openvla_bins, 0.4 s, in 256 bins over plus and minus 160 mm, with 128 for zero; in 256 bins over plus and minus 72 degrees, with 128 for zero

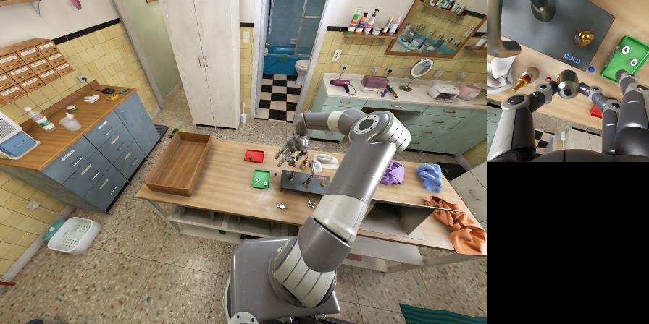R 305 -21 1010, 0 65 76, -99 13 -11, 35, tips 0 -30 176, 30 94 176, 0 28 178, -30 95 176. Base. Camera 925, 0 -63 -77

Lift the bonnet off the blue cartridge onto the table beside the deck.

130 154 184 128 133 134 34 128 128 128 128 128 128 128 128 128 128 128 128 128 128 128
